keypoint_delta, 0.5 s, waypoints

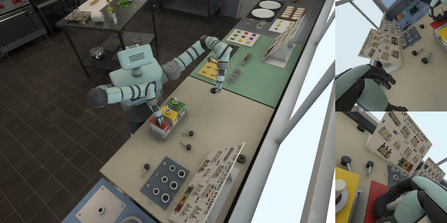R -109 882 666, 0 100 0, 38 0 -93, 41, tips 11 11 104, 21 63 105, 6 65 105. L 246 769 807, 0 100 0, 15 0 99, 46, tips 13 -10 104, 20 -68 106, 5 -68 105. Base. Camera 1019, -5 77 64, 100 7 0

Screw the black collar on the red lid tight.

R499500500493501508511501494t500494499i500506500m501506500 L500500500500500495501500504t500500500i500500500m500500500 B500500500
